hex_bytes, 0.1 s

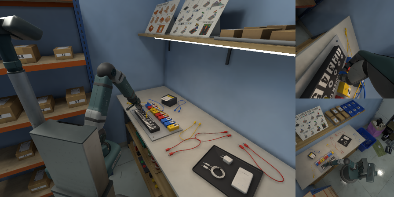R -63 667 1098, 50 86 8, -20 3 98, 1, tips 15 37 124, 16 60 125, 7 45 62. Base. Camera 742, -1 45 89, 100 3 0

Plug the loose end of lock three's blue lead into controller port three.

7F6804800818832840FFF800800800800800800800800800800800800
